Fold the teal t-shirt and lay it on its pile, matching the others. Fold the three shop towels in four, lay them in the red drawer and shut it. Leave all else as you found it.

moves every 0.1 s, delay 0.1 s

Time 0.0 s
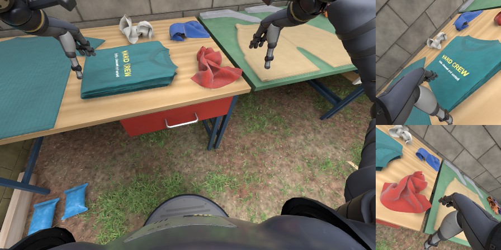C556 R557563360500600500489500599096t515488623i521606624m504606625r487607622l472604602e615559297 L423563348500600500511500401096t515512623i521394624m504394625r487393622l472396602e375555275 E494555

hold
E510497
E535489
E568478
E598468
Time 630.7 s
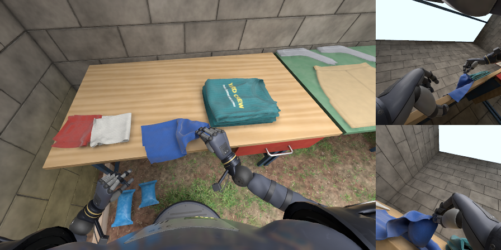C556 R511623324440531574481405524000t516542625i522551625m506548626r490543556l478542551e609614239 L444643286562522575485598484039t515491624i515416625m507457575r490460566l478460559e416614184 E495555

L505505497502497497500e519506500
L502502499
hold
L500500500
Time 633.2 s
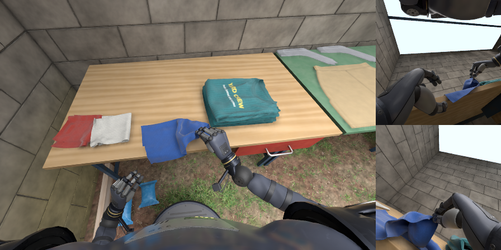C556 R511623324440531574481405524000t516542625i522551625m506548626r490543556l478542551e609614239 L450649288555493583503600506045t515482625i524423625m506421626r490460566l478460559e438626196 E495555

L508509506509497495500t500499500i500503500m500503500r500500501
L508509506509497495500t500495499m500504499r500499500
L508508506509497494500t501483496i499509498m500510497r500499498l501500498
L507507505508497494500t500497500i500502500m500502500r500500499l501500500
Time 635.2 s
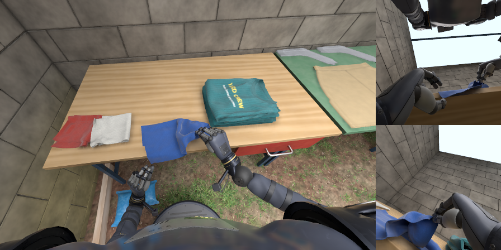C556 R511623324440531574481405524000t516542625i522551625m506548626r490543556l478542551e609614239 L459653298543463582517593533033t514477624i524429626m506428625r490459565l479460559e445633222 E495555

L505496508
L505496508e498501502
L505497508e497501503
L503497507
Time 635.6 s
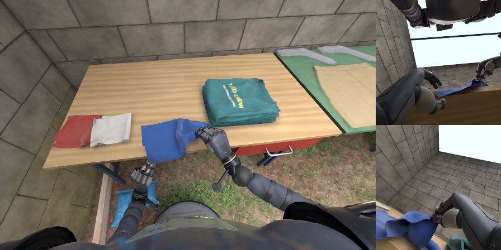C556 R511623324440531574481405524000t516542625i522551625m506548626r490543556l478542551e609614239 L461651302544463582517593533033t514477624i524429626m506428625r490459566l479460559e446633224 E495555

L502498505
L502498503
L501499502
hold
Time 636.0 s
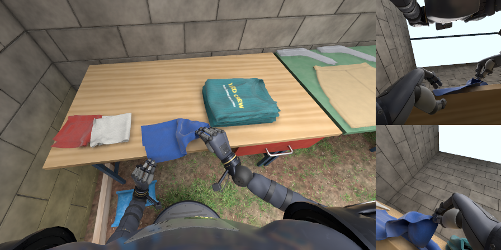C556 R511623324440531574481405524000t516542625i522551625m506548626r490543556l478542551e609614239 L463650304543463582517593533033t514477624i524429626m506428625r490459566l479460559e446633225 E495555

L500500500
hold
Lt501495500i500505500m500504500
L500499499i500506500
Lt500495500i500506500m500505500
L500498499t500496500i500506500m500505500
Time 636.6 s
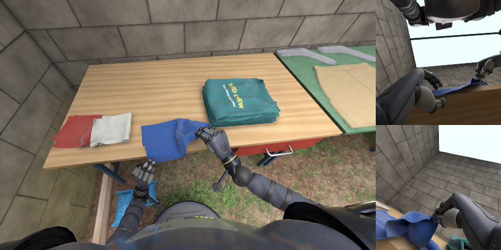C556 R511623324440531574481405524000t516542625i522551625m506548626r490543556l478542551e609614239 L463650304543463582517593533027t515474624i524433626m506431625r490459566l479460559e446633224 E495555

L500498498t500496500i500506500m500505500
L500498498t500496500i500506500m500505500
Lt500496500i500506500m500505500
L500499499t500496500i500506500m500505500
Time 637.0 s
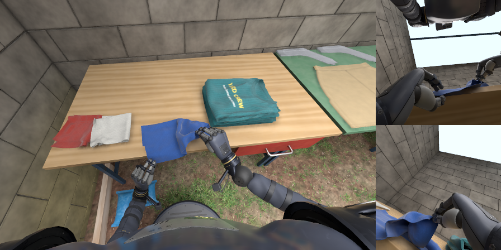C556 R511623324440531574481405524000t516542625i522551625m506548626r490543556l478542551e609614239 L463650303543463582517593533015t515469624i524440626m506437625r490459566l479460559e446633223 E495555

L500498498t500496500i500506499m500505500
Lt500496500i500507499m500505500
Lt500496500i500506500m500505500
Lt500495500m500505500
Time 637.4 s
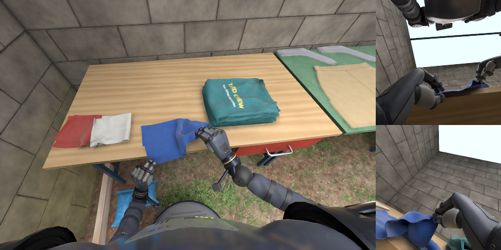C556 R511623324440531574481405524000t516542625i522551625m506548626r490543556l478542551e609614239 L463649302543463582517593533003t515464624i524447625m506444625r490459566l479460559e447633222 E495555

Lt500495500i500504499m500505500
Lt500494500m500506500
Lt500493499m500507499
Lt501491497i498503499m499505497
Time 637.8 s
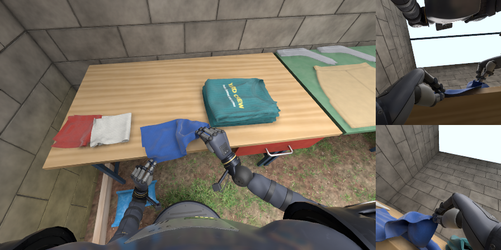C556 R511623324440531574481405524000t516542625i522551625m506548626r490543556l478542551e609614239 L463649302543463582517593533000t515462625i525450625m507448627r490459566l479460559e447633222 E495555

Lt502478492i496509497m498511494r500500498l500500499
Lt504467485i495514494m498516490r500500497l500500497
Lt505463482i495516492m498518489
Li496516492r500500497l501499498
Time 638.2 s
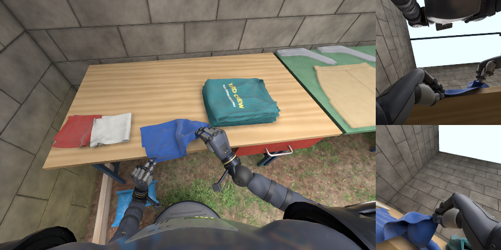C556 R511623324440531574481405524000t516542625i522551625m506548626r490543556l478542551e609614239 L463649302543463582517593533000t514461625i522451625m505448627r490459564l478460558e447633222 E495555

Lr500500497l501499498
Ll501499498
R500499500 L500499499499500500500r500500497l500500498
R501498500499499499500 L500496498496500502500i495514493l500500498
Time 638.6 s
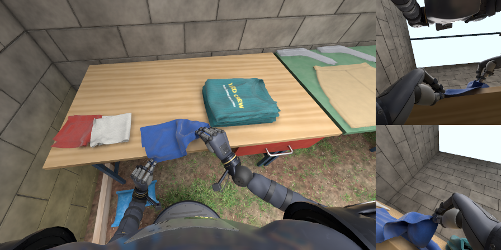C556 R511623324440531574481405524000t516542625i522551625m506548626r490543556l478542551e609614239 L463649302543463582517593533000t515461625i524453625m507448627r490459560l479459555e447633222 E495555

R503497501497498498500 L499492495493501504500r500499497l500500498
R504495502496497497500 L498487493490502506500l500499498
R504494502496497496500 L498484493488502507500e502490459
R504493502496497496500 L497483495487501507500t505465482i496515493r499499499l500499499e504488460
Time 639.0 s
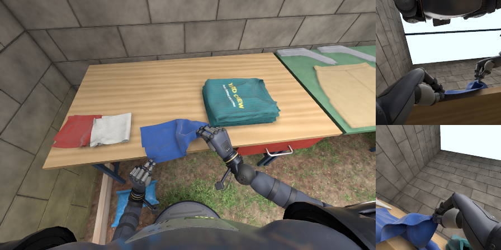C556 R512622325439535571478406527000t516542625i522551625m506548625r490543556l478542551e611612240 L463646301547474584512596524000t514460625i523452625m507448627r490459557l479459552e446631211 E495555

R504492502496496496500 L497482496486501507500e499487463
R504492503496496496500 L496481497486501508500r500499499
R504491504495497496500 L496480499487502508500r500499499
R504491504495497495500 L496480500488502507500
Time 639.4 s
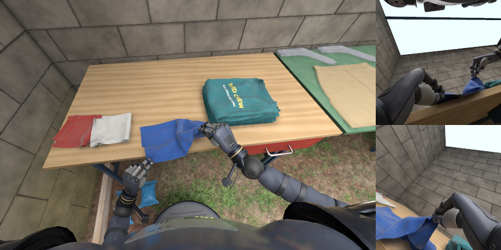C556 R514619326437543565470410531000t516542625i522551625m506548625r490543556l478542551e615608241 L461639299550498587500600502000t515461625i523453625m507448627r490458556l478458551e445625194 E495555

R503490503495497495500 L496479502488502507500
R504489504495497495500 L496478504488502508500
R504488504495497494500 L496478507488502508500e469488487
R503486504494497494500 L495477510488503508500
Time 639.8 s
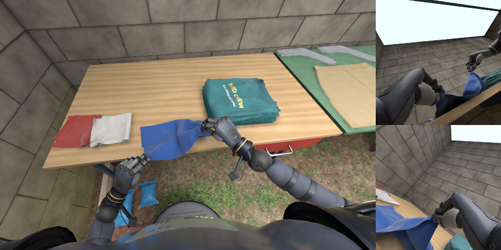C556 R516615327438552559462415536000t516542625i522551625m506548625r490543556l478542551e615607240 L460630300552520583488598484000t515460625i523453625m507448627r490457556l478458551e438620185 E495555

R503485505494497494500e476522489 L495476512488503508500
R504486506494497493500e481516500 L494476513488502508500
R504486506494497493500e489509510 L495476515488502509500
R503486506495497493500e495504517 L495476516488503509500
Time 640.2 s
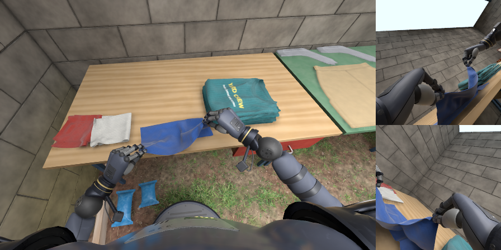C555 R518609329441563551452422541000t516542625i522551625m506547625r490543556l478542551e607615236 L458621305552542575475591466000t515460625i523453625m507448627r490457556l478458551e417615185 E495555

R502486507495497494500 L494477516488502508500
R501486507495498494500 L495478515489502507500
R500487506495498494500 L496478514490502507500
R500486506495497495500 L496477513492501506500
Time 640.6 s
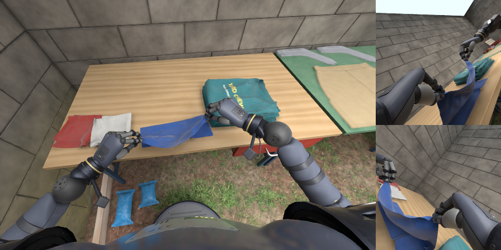C556 R519603332446572543443431545000t516542625i522551625m506547625r490543556l478542551e606616245 L456611311548560563463580452000t515460625i523453625m507448627r490457556l478458551e382598202 E495555

R500485506496497495500 L496478513493500505500
R500486505497498496500 L497480512495499505500
R500487504498498497500 L496482510496499505500
R500488503498498497500 L497484509496500504500
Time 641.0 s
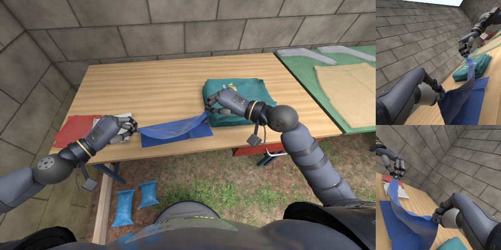C556 R519597334450578537437438546000t516542625i522551625m506547625r490543556l478542551e607613256 L454602316543571556456571444000t515460625i523453625m507448627r490457556l478458551e364572223 E495555

R500490503 L498487507497500502500e497478515
R500493503499499498500 L499490505498500502500e497482510
R500494502499499498500 L499493504e498487507
R499494501499499499500 L499495503499500501500e499491505
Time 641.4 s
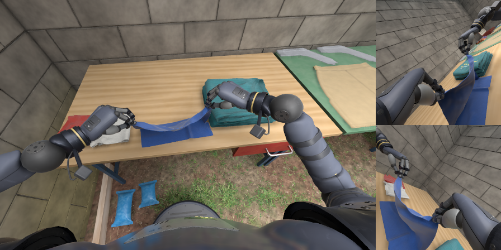C556 R519593335452581534434441546000t516542625i522551625m506547625r490543556l478542551e608611263 L453597319540575552454566440000t515460625i523453625m507448627r490457556l478458551e361560230 E495555

R499494501499499499500 Le499494503
R500494502499500498500
R500496502
R500498501
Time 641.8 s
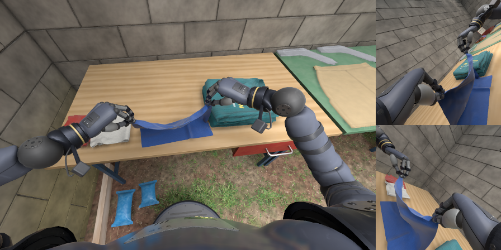C556 R519590336454583532432444547000t516542625i522551625m506547625r490543556l478542551e607609267 L452596320539576551453565440000t515460625i523453625m507448627r490457556l478458551e361558232 E495555

hold
hold
hold
hold
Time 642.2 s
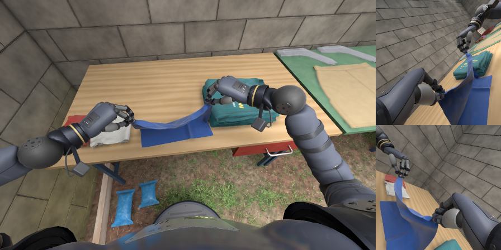C556 R519590336454583532432444547000t516542625i522551625m506547625r490543556l478542551e607609268 L452596320539576551453565440000t515460625i523453625m507448627r490457556l478458551e361558232 E495555

hold
hold
Le499496502
hold
Le499495503
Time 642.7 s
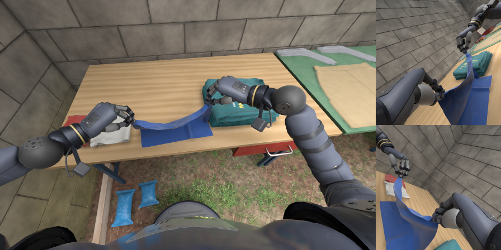C556 R519590336454583532432444547000t516542625i522551625m506547625r490543556l478542551e607609268 L452596320539576552453565440000t515460625i523453625m507448627r490457556l478458551e361557232 E495555

hold
hold
Le499496502
hold
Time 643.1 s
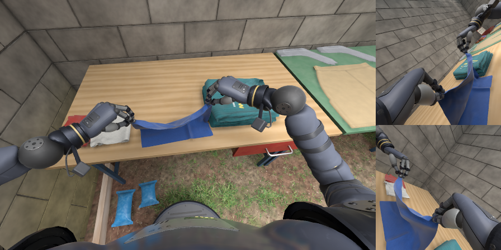C556 R519590336454583532432444547000t516542625i522551625m506547625r490543556l478542551e607609268 L452596320539576551453565440000t515460625i523453625m507448627r490457556l478458551e361556233 E495555

Re500499500 Le500495502
hold
Re500500501 Le500495502
hold
